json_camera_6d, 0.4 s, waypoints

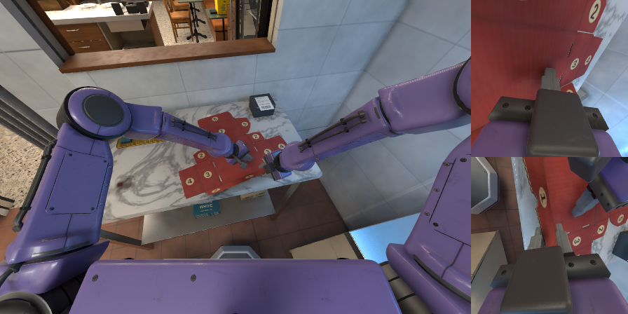R 118 53 638, -29 26 92, -38 -92 14, 27. L 62 3 724, 59 22 78, 69 -63 -36, 0. Base. Head 0 55. Camera 612, 0 -57 -82
{"right": {"position": [0.118, 0.053, 0.638], "rotation": [-0.878, 0.304, -0.368, -0.376, -0.916, 0.141], "gripper": 0.027}, "left": {"position": [0.062, 0.003, 0.724], "rotation": [-0.409, -0.750, 0.519, 0.695, -0.625, -0.355], "gripper": 0.000}, "base": [0.000, 0.000, 0.000], "head": [-0.001, 0.961]}

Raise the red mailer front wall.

{"right": {"position": [0.116, 0.047, 0.640], "rotation": [-0.885, 0.290, -0.364, -0.363, -0.919, 0.150], "gripper": 0.000}, "left": {"position": [0.063, 0.007, 0.728], "rotation": [-0.400, -0.746, 0.532, 0.701, -0.623, -0.348], "gripper": 0.000}, "base": [0.000, 0.000, 0.000], "head": [-0.001, 0.961]}
